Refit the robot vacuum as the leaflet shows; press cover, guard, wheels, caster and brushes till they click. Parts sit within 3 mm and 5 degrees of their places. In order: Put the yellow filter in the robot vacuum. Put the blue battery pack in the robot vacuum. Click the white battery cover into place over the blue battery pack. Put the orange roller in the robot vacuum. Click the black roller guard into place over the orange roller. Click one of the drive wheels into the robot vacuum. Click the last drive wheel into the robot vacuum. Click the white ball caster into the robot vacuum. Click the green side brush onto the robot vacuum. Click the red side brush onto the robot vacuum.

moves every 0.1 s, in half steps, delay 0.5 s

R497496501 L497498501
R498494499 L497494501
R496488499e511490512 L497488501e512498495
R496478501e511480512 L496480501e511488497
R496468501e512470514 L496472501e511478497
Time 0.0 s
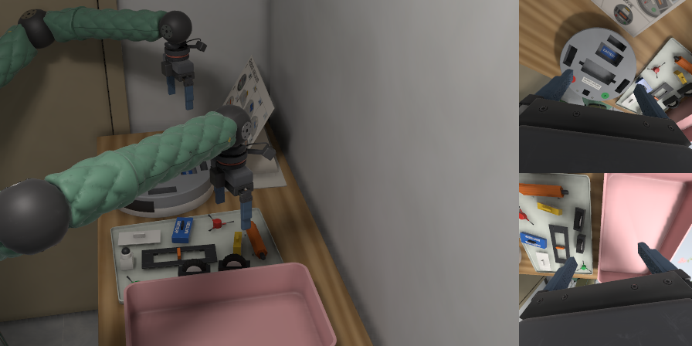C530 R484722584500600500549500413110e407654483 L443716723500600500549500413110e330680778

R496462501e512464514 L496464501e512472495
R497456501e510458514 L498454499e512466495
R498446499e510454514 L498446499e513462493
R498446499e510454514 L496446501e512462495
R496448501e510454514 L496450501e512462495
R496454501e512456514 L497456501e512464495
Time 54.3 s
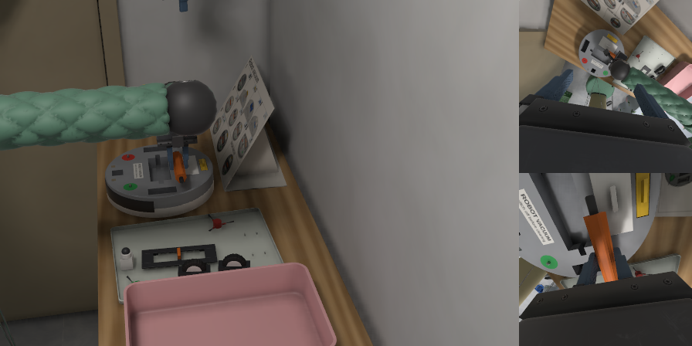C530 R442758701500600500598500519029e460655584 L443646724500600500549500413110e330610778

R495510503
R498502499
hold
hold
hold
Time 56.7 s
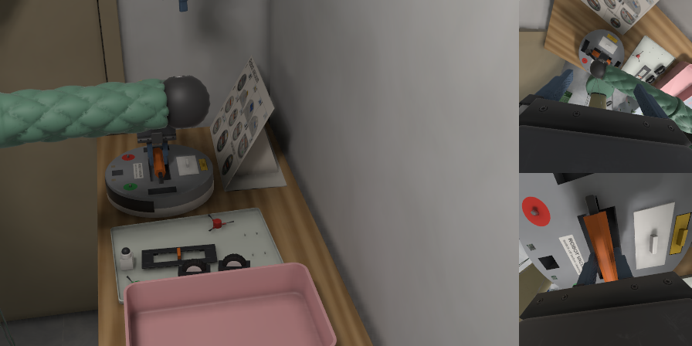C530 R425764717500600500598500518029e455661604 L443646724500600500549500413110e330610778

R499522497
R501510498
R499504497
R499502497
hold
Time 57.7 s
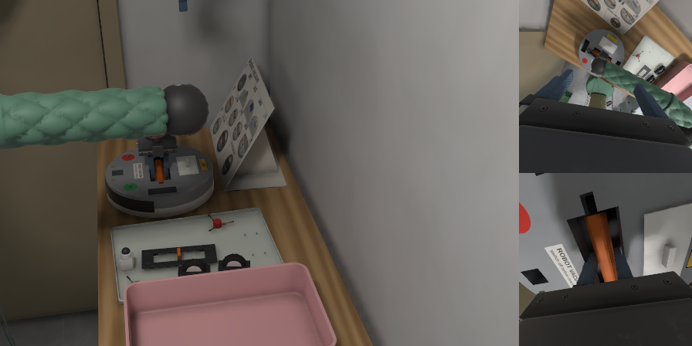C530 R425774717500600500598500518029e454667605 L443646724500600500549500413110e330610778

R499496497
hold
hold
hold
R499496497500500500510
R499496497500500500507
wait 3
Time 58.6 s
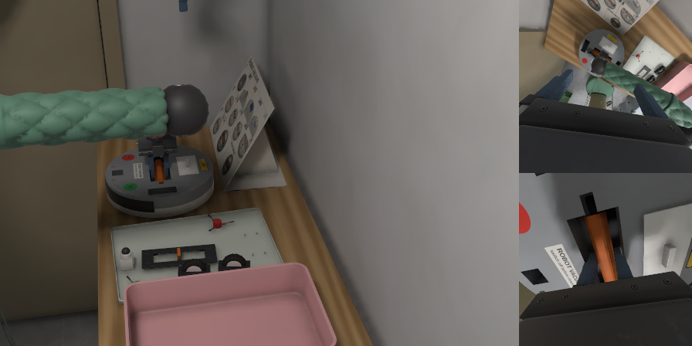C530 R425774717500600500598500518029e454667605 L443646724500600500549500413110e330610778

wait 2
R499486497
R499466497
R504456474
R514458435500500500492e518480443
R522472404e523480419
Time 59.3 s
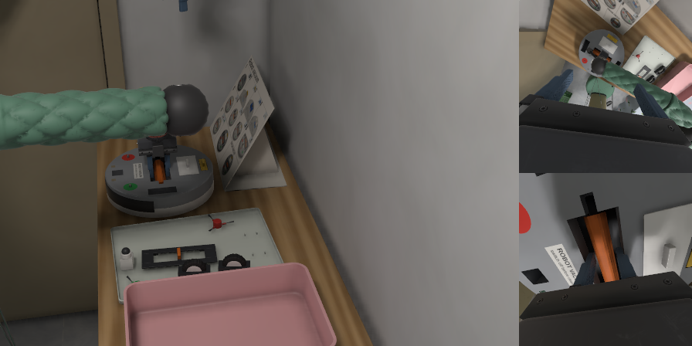C530 R425774717500600500598500518036e454667605 L443646724500600500549500413110e330610778

R523486392500502500500e520488410 Le514512496
R524496390e517498405
R525498393500502500500e513498406
R524510390e509506404
R523506394500502500500e505504403
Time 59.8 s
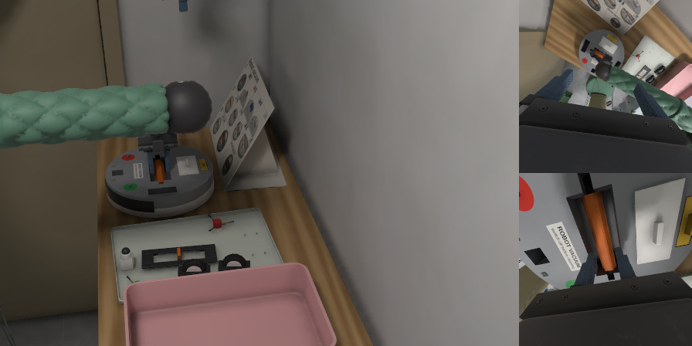C530 R427766709500600500598500518028e456662598 L443646724500600500549500413110e330610778

R523506394e502500408
R524508390498502499500
R525506393498504499500
R523508394e490504407
R524512392e486502405
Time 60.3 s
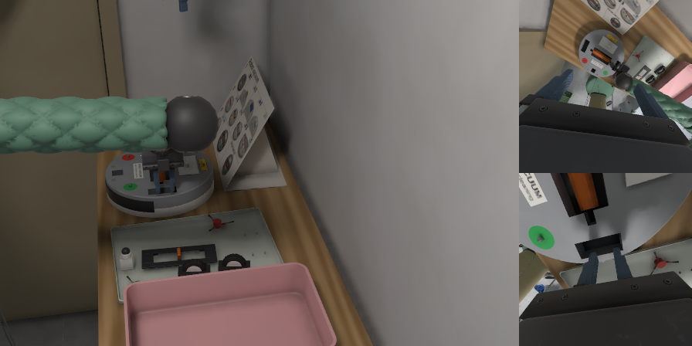C530 R434766680500600501599500517028e461658571 L443646724500600500549500413110e330610779

R522512396500502500500e481506406
R520514404e480506416
R518514416
R513514439
R508514463
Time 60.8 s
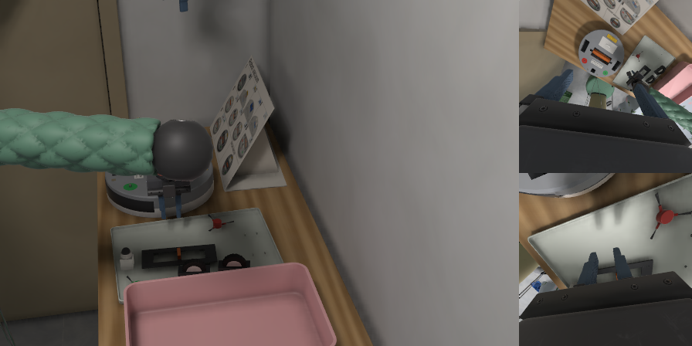C530 R441769651500600500599500514028e460657542 L443646723500600500549500413110e330610778

R504510482
hold
hold
hold
R496496499500502500500
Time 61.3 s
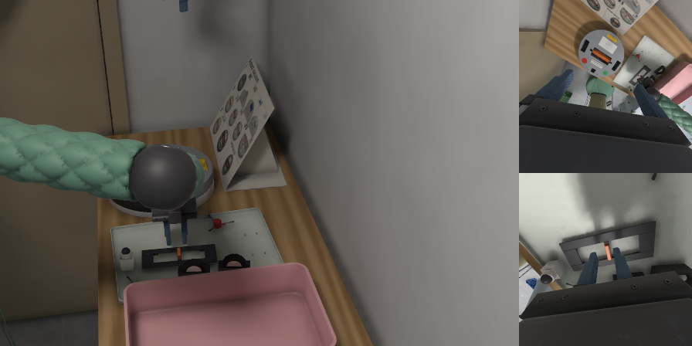C530 R446774629500600501599500513028e454658519 L443646723500600500549500413110e330611778

hold
hold
R497498501
hold
hold
hold
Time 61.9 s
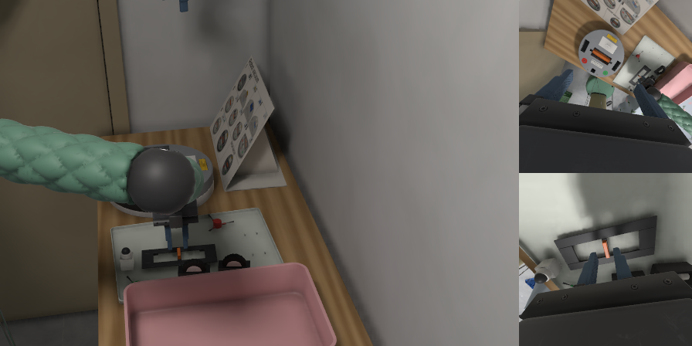C530 R446775628500600500599500513028e453658517 L443646723500600500549500413110e330610778

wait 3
R495496503
hold
hold
R497500501
R499514502
R501526503500498500500
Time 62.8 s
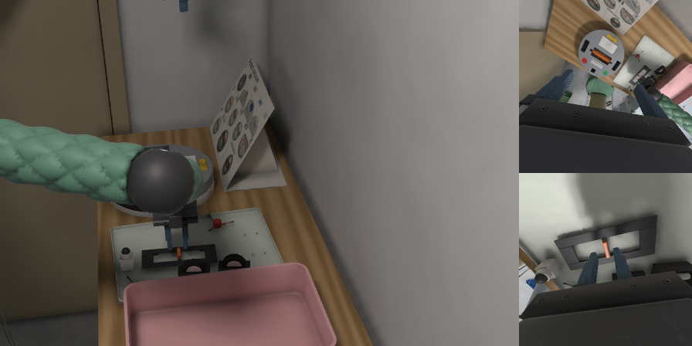C530 R446775628500600500599500513028e453659517 L443646723500600500549500413110e330610778

R499528502
R499522502e507510523
R497510501
hold
hold
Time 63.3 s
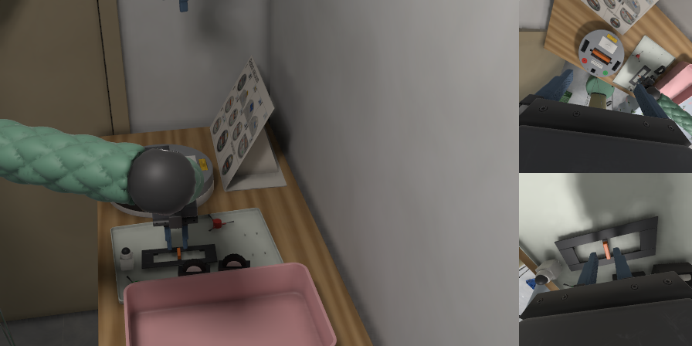C530 R446775628500600500599500513028e453659518 L443646723500600500549500413110e330610778

R498496499500500500472
hold
R497498501
hold
R497494501
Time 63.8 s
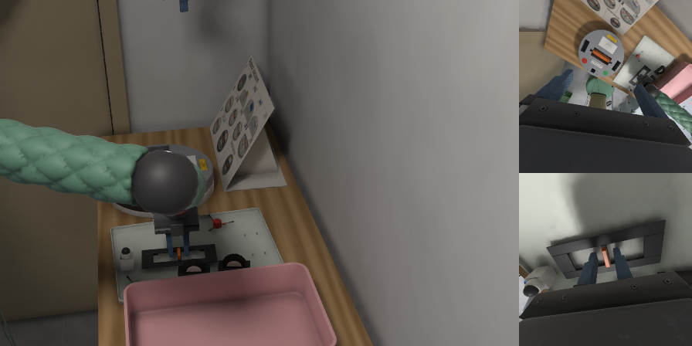C530 R447781629500600500599500513028e454661520 L443646723500600500549500413110e330610779

R497478503498504499500
R494458513498512499500
R488446538500522500500
R483444562500530500500
R480454576500534500500e521492574
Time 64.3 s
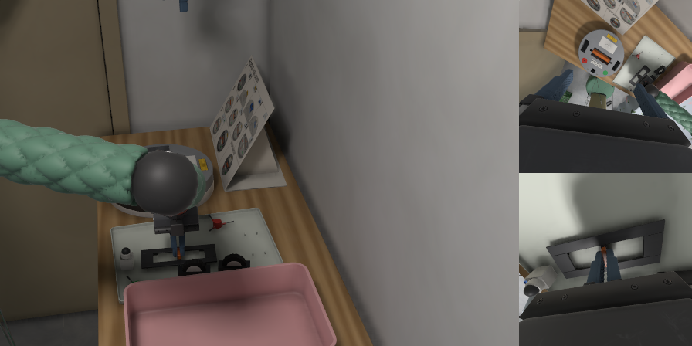C530 R447781629500600500599500513007e454661520 L443646723500600500549500413110e330610779

R480464577500536500500e520496576
R480470577500536500500e518504577
R479476573500536500500e515506578
R479476573501536498500e513506578
R478480569501536498500e511510573
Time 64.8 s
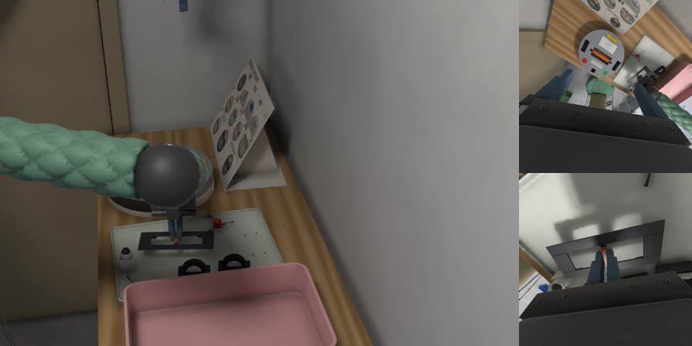C530 R445773634500600500600500502007e456658524 L443646723500600500549500413110e330610779

R480480571502538501500e508510574
R480482569502536501500
R481484567500536500500
R481486567500536500500
R482484570500536500500e501508578
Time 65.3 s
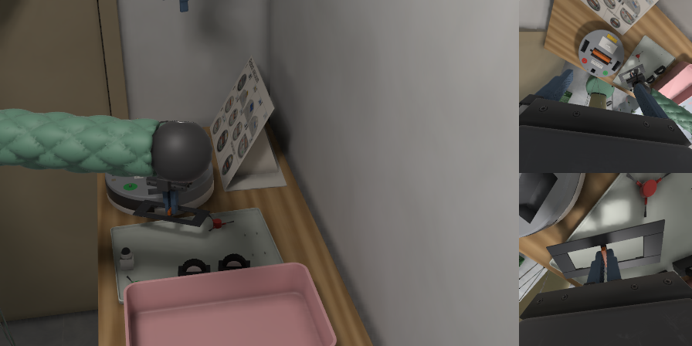C530 R440764656500600500594500466007e460657543 L443646724500600500549500413110e330610778

R481484567500536500500
R480486571501536498500
R480486571501536498500
R481490574502536501500e491512581
R480492576502536501500e489512582
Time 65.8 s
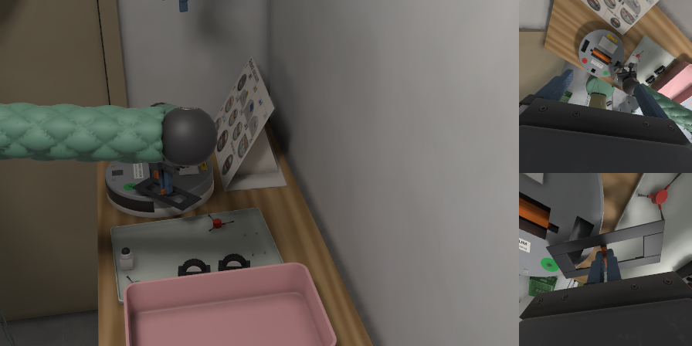C530 R435760675500600500576500436007e461659560 L443646724500600500549500413110e330610779

R480496578500536500500
R477502579500534500500
R481508574501530498500
R483514562503526499500
R487518542502520501500e485528548
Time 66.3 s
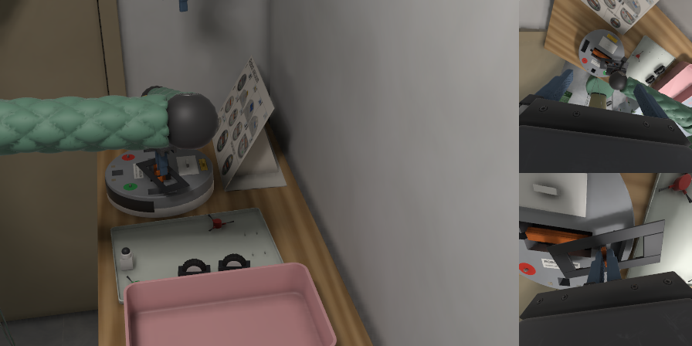C530 R430758695500600500550500414007e460659580 L443646724500600500549500413110e330610778

R494518519502512501500e490518532
R499510504e494514519
R499502497e496518507
hold
hold
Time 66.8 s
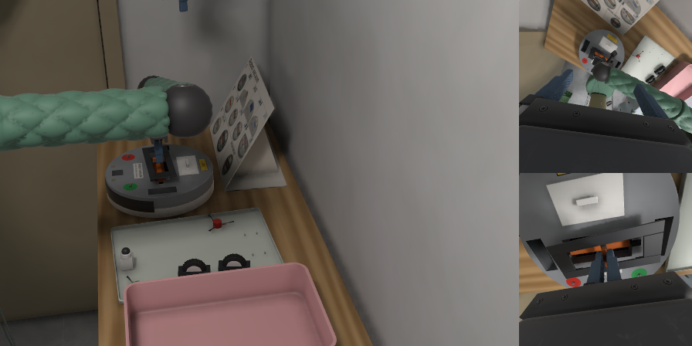C530 R426760715500600500523500403007e456664599 L443646724500600500549500413110e330610778

hold
hold
R501496496
hold
hold
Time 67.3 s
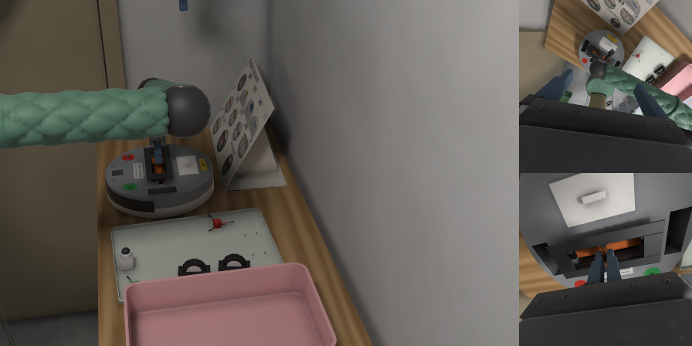C530 R425762718500600500518500402007e455665602 L443646724500600500549500413110e330609779

hold
hold
hold
hold
hold
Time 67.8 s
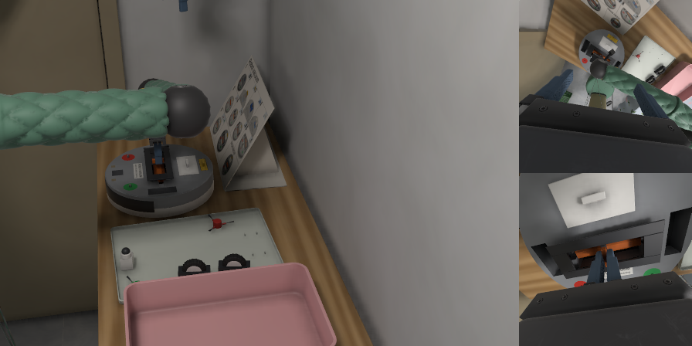C530 R425763718500600500518500402007e455666601 L443646724500600500549500413110e330609779

hold
R502500494 Le515518492
R502506492
R502512494
R501512498
R499520497
R499524497
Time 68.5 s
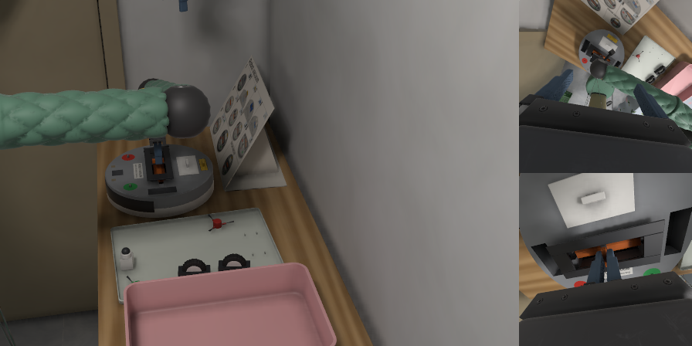C530 R425763718500600500518500402007e455666601 L443646724500600500549500413110e330609779

R499528496
R499538496
R501540498
R501536498
R501516498e497508510
